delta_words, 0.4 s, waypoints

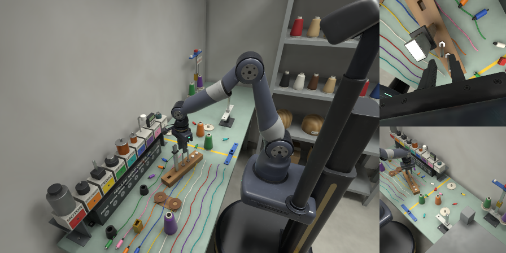R -52 681 789, 0 100 1, -63 0 78, 26. Base. Camera 830, -1 57 82, 100 2 0

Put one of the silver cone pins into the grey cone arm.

R left 3 down 2 near 4 cw 2
